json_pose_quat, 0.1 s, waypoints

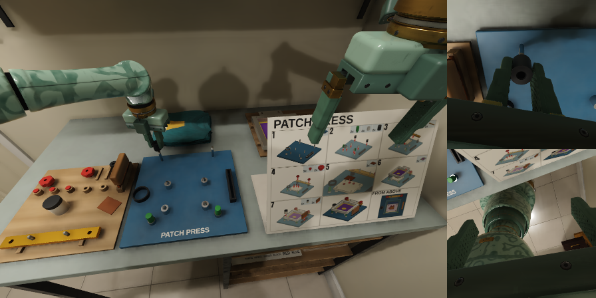R 374 -187 325, 0 -1 -100, 1 -100 1, 110. L 589 226 96, 0 1 -100, -12 -99 -1, 23. Base. Camera 175 1 489, 71 1 -71, 2 -100 0
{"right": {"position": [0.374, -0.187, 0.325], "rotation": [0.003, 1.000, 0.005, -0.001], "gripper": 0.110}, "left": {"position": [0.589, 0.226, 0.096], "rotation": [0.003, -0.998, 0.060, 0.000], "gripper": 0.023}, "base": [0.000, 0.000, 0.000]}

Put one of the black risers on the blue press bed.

{"right": {"rotation": [0.000, 1.000, 0.000, -0.001]}, "left": {"position": [0.590, 0.226, 0.088], "rotation": [0.001, -0.998, 0.059, 0.004], "gripper": 0.017}, "base": [0.000, 0.000, -0.001]}
